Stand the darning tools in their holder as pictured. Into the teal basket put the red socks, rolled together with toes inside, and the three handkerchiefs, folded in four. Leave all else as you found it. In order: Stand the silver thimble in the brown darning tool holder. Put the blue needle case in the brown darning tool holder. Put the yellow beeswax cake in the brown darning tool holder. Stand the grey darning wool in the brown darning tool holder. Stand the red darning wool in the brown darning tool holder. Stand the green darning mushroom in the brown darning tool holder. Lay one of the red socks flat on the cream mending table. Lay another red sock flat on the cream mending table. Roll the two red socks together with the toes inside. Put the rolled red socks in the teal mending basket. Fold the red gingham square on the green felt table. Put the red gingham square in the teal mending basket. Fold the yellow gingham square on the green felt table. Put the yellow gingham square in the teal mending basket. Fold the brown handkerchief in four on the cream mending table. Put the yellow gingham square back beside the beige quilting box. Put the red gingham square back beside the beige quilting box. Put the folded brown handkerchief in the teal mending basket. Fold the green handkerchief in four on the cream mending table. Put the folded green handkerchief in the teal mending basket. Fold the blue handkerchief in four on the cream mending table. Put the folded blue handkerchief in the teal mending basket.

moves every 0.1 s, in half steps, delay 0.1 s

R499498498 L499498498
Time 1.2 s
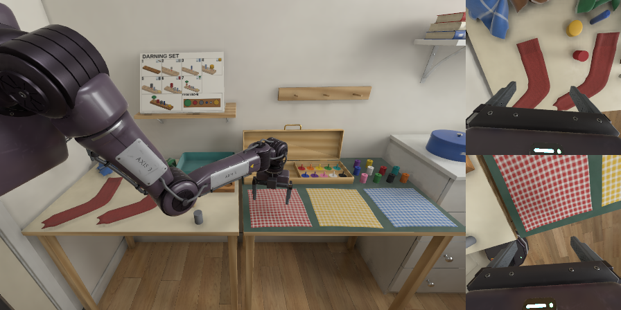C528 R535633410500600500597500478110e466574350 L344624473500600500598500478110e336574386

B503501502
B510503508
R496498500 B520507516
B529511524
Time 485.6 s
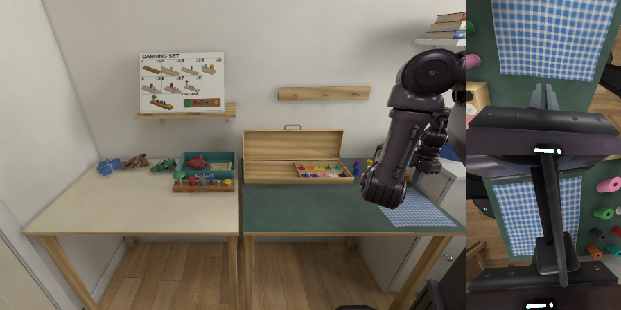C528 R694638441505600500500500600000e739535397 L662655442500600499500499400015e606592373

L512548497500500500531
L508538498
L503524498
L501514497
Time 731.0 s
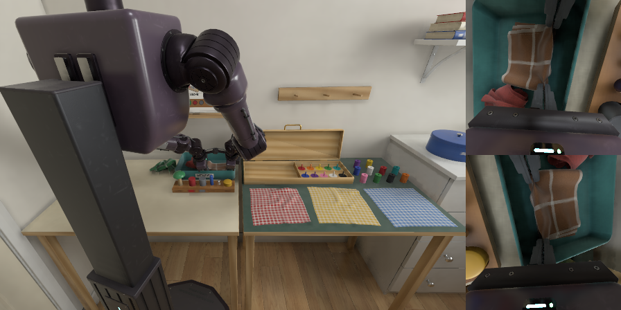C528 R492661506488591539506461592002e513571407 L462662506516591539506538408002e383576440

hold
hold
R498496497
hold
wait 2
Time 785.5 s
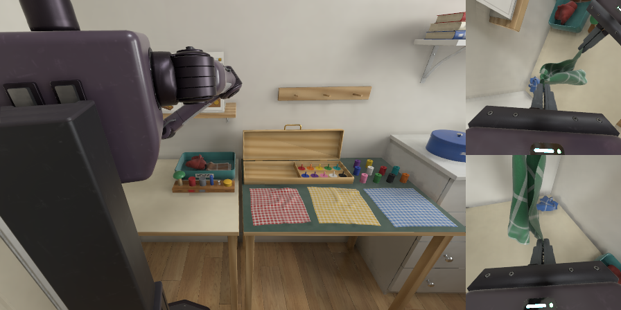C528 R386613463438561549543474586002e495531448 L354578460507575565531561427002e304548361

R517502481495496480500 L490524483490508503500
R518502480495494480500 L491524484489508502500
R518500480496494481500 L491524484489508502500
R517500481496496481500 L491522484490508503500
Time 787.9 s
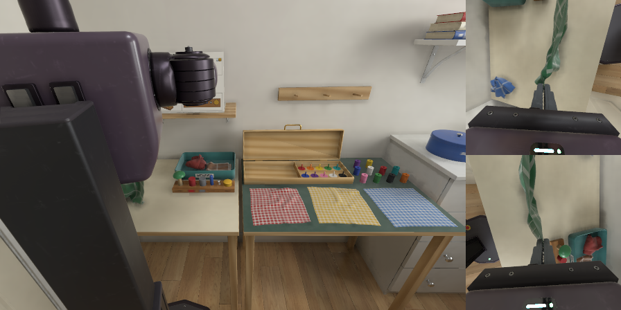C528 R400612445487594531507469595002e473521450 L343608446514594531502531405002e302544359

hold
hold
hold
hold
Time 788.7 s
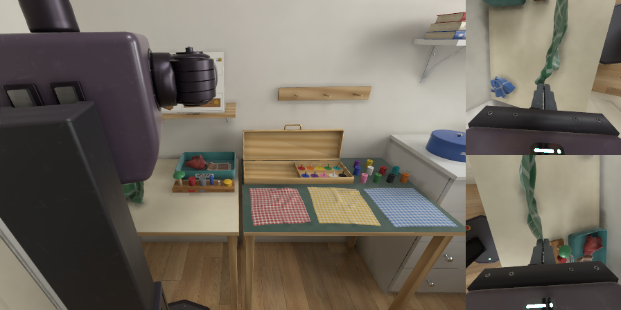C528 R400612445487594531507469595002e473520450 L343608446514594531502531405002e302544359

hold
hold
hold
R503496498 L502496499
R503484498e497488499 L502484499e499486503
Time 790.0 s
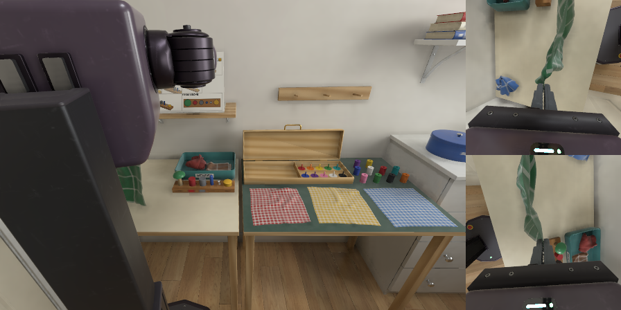C528 R400602444487594531507470595002e473511450 L344599446514594531502531405002e302534359

hold
hold
R503496498
R506494499 L498494497
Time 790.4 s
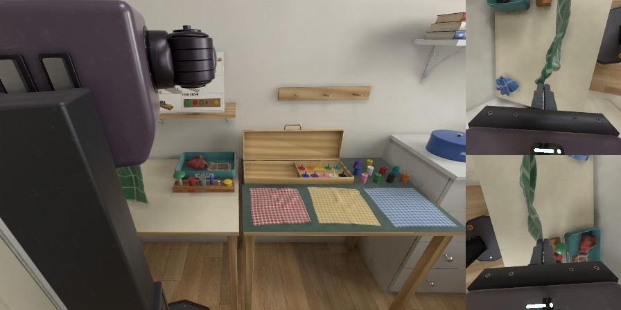C528 R400602444487594531507469595002e473511450 L344598446514594531502531405002e301534359

R509490499501498497500e497480502 L495490496
R509488499e494472501 L494486497500502500500
R508488498e497476502 L494488497
R507492496e501490502 L498492497
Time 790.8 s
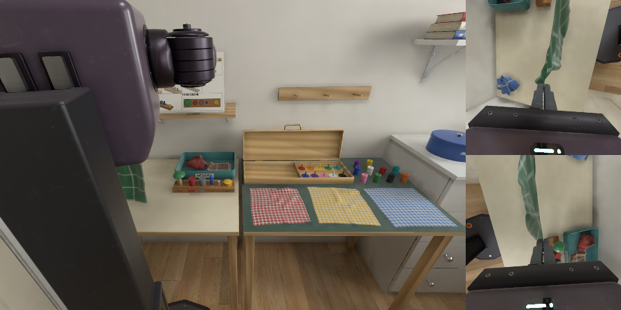C528 R402600445488594531506469595002e472507451 L342596446514594531502531405002e301533358

Re501498502
hold
hold
hold
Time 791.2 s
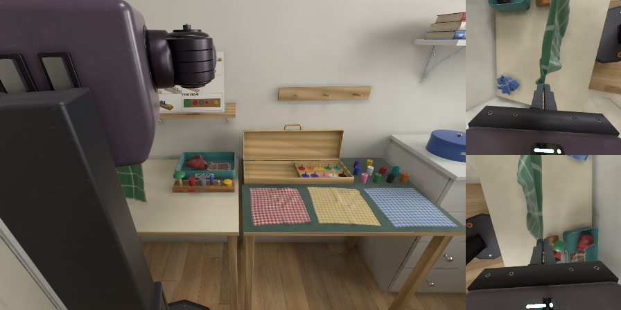C528 R402600445488594531506469595002e472506451 L342596446514594530502531405002e301532358

hold
hold
L502498499
hold
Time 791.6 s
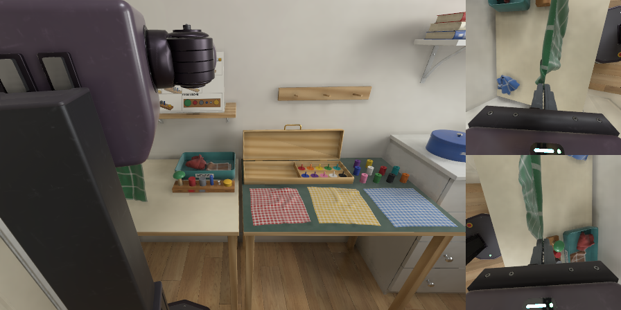C528 R402600445488594531506469595002e472506451 L342596446514594530502531405002e301532358

hold
hold
hold
hold
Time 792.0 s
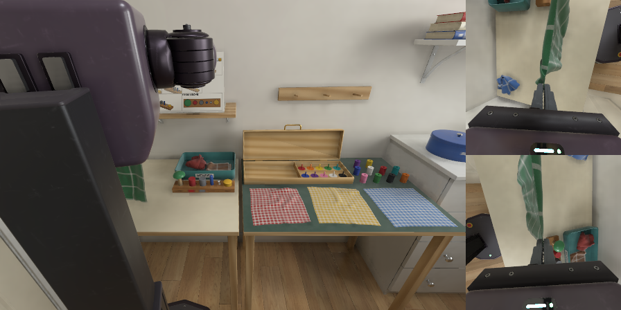C528 R402600445488594531506469595002e472506451 L342596446514594530502531405002e301532358

hold
hold
hold
hold
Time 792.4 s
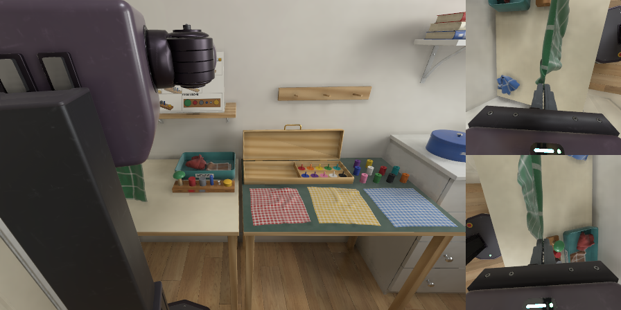C528 R402600445488594531506469595002e472506451 L342596446514594530502531405002e301532358

hold
hold
hold
hold
L502498496500486496500
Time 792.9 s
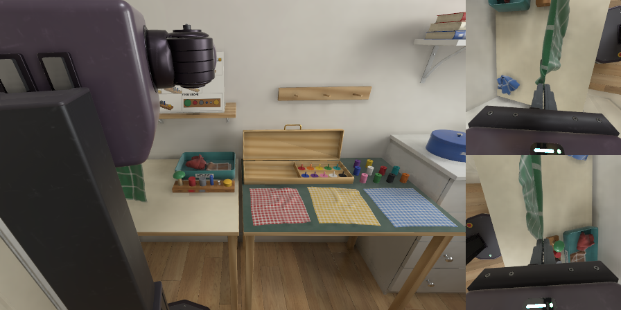C528 R402600445488594531506469595002e472506451 L342596446514594530502531405002e301532358

L504498495497470490500e498496501
L504500495494466490500
L504500495494466490500e498494504
L504500495496466489500
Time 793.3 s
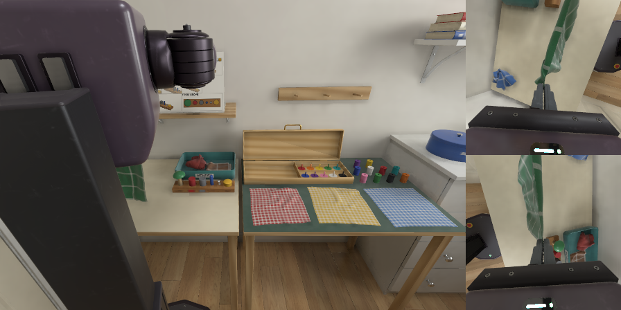C528 R402600444488594531506469595002e472506451 L342596445514594531520528406002e300532358

L504498495496466489500
L506498494496468489500
L506498494496468489500
L506498494494466490500
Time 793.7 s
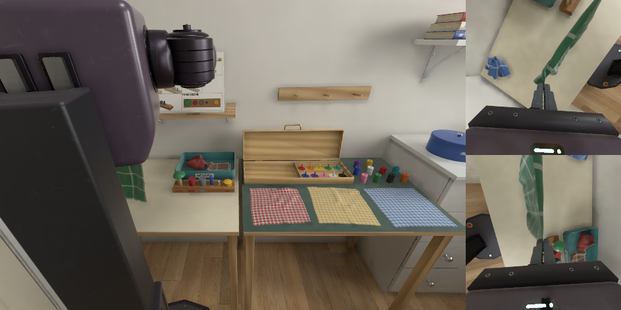C528 R402600445488594531506469595002e472506451 L342596445514594531545521413002e300531357

L505498497495466491500
L505498497497466490500
L507500496496468489500
L506500494496468489500
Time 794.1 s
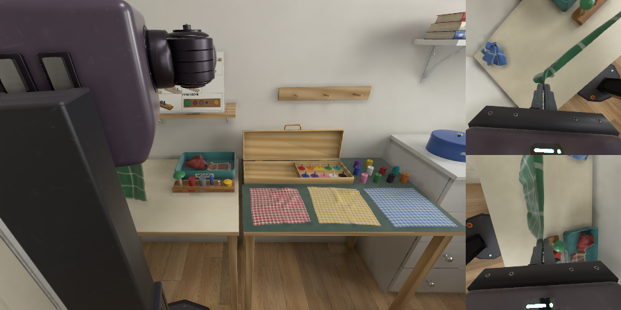C528 R402600445488594531506469595002e472506451 L343596444514594531568514428002e300532357

L505498497494468490500
L503498498497480495500
L503498498499494498500
hold
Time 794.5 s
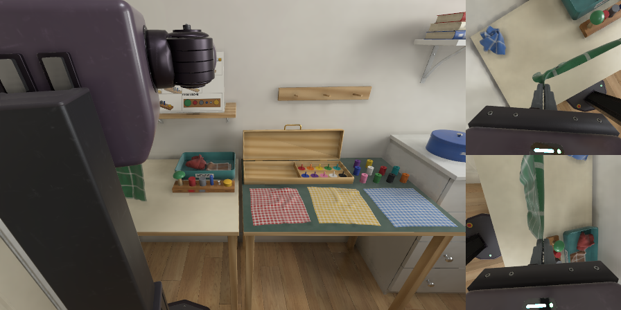C528 R402600444488594531506469595002e472506451 L344596444514594531582506443002e301532357

hold
hold
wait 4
R505494501499498503500 L506500499
R508488502501498506500 L509502499
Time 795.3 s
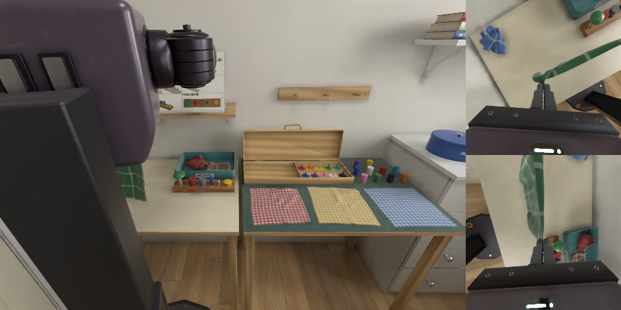C528 R402600445488594531506469595002e472506451 L344597444514594530582506443002e301532357

R509484504501498506500 L511504498
R509482504500496507500 L512504497
R509482504501496509500 L512506497502502499500
R509480504501496509500 L512506497504504495500
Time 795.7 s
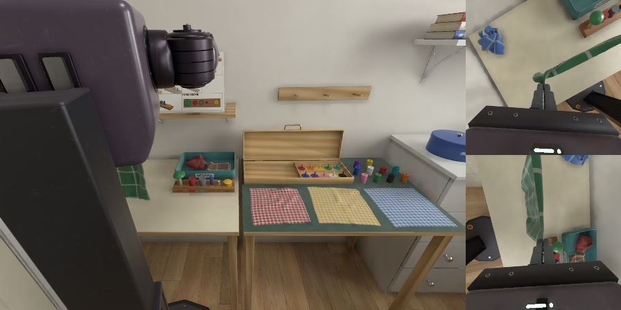C528 R403597446483594531505469595002e478504451 L345598444514594530582506443002e301533358

R509478507499496510500 L515506498507506491500
R509478507499494510500 L515506498509508488500
R510478506502494511500 L518506499511510484500
R511476507502494511500 L517506497511512484500
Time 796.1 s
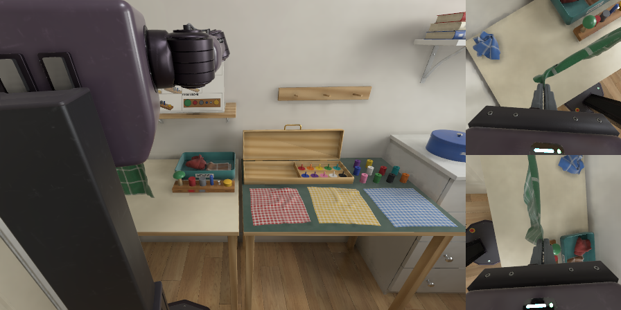C528 R405592447475592530504470595002e487503451 L348599444521592534580504440002e301533354

R511476507500494512500 L520508498511514484500
R509476507500494512500e548492490 L521508499511514484500
R507476508501494513500e547494489 L521508499513512483500
R509474507501494513500e548498488 L521506499513512483500
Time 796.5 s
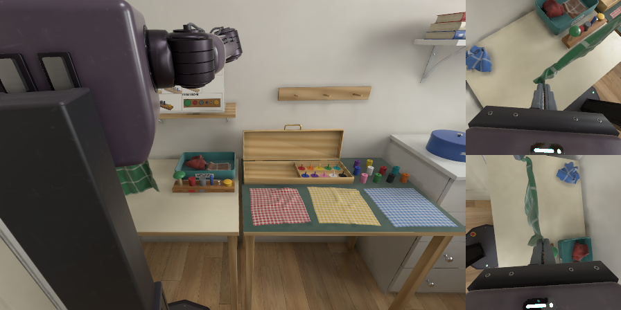C528 R406587449467589529503470595002e498502449 L352601444536585538573499432002e300531348

R509474507500494512500e550496482 L521506497513514483500
R507474508500494512500 L522506498513514483500
R507476508501494513500 L522508498512514481500
R507474508501494513500 L523506500512514481500
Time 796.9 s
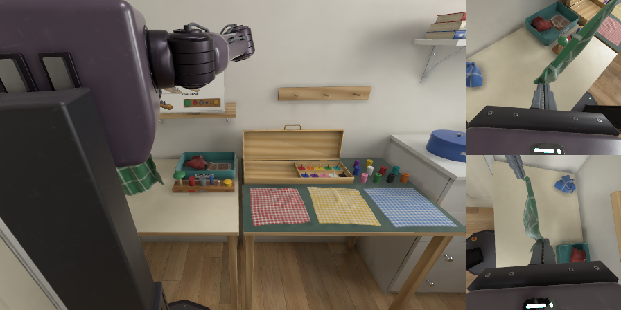C528 R408582451457586528501469595002e508501445 L356603444551575542566497425002e300531345

R509476507500494512500 L524508497511512484500
R507476508500494512500 L525508499511512484500
R507476508501494513500 L525506499513514483500
R507476508501496513500 L522506498513514483500
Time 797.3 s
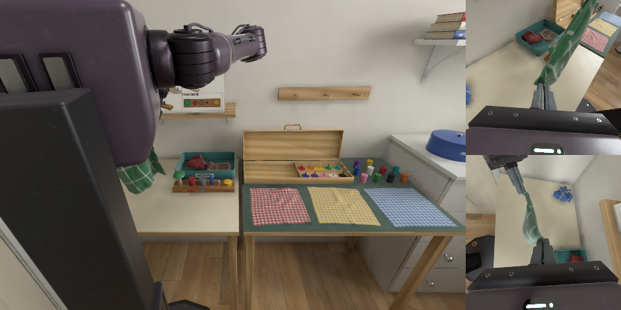C528 R408577453448581526500469595002e517501441 L361605444564564542557496418002e301534345

R506478506500496512500 L522506498511512484500
R503478505500494512500 L522506498510510485500
R503478505500494512500 L521506499510510485500
R504478507500496512500 L520506498508512486500
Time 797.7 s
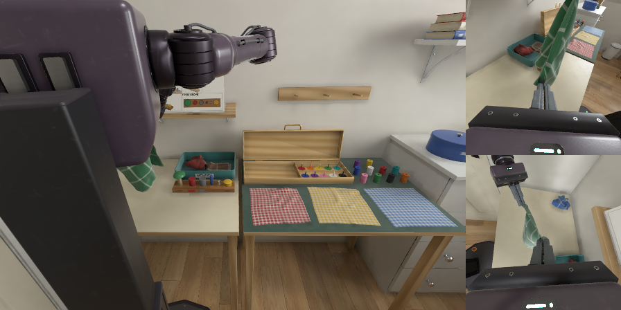C528 R409573455440576524499469595002e524503437 L366607444576551541549497413002e303539347

R503480505502496511500 L520504498509512488500
R505482504501496509500 L518504499509510488500
R505482504501496509500 L515506498507508489500
R504484502501496509500 L515504498507508491500
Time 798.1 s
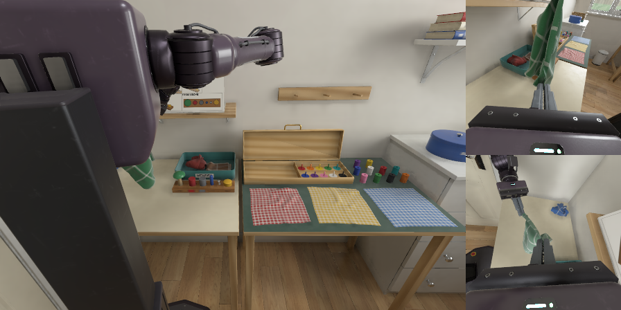C528 R409569456434572522498469595002e529503433 L370607445584539537541498409002e306544350

R502484503500496507500 L514504496505506492500
R502486503500498507500 L511506498503506494520
L506504499502504496500
hold
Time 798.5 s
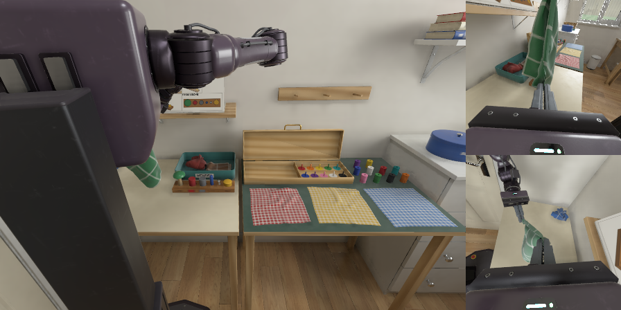C528 R409567457430568520497469595002e531504431 L374608445589531534535500407002e308547353

hold
R503494498
hold
L501498497
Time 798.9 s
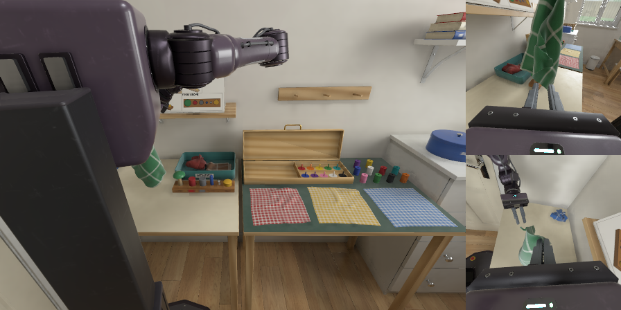C528 R409566458429567521497468595002e532504431 L373608445589530534535500406022e308547354

L495496496
L491496493
L488494491
L486492492
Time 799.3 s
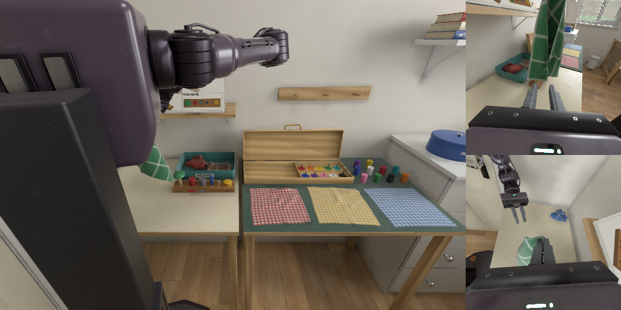C528 R409566458429568521497468595002e532504431 L372608445589531533535500406022e307546353

L491494493
hold
hold
L502498499
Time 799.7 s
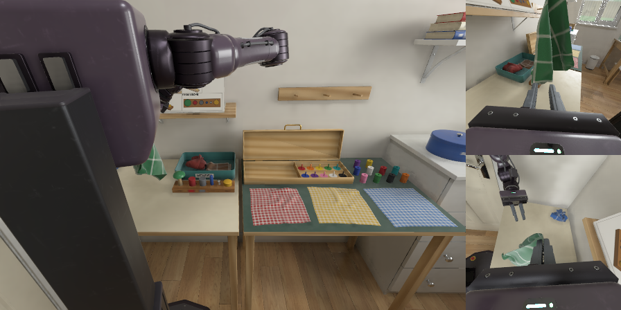C528 R409566458429568521497468595002e532504431 L370607443589531533535500406022e307545352

hold
hold
hold
hold
